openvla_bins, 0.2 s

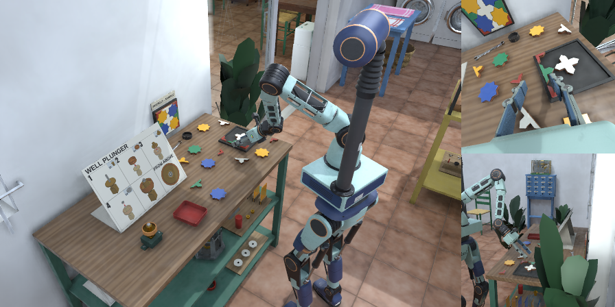R 47 -64 1866, -57 25 79, 66 -44 61, 59. Base. Camera 1153, 0 -80 -61

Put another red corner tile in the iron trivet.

119 129 122 128 135 134 110 128 128 128
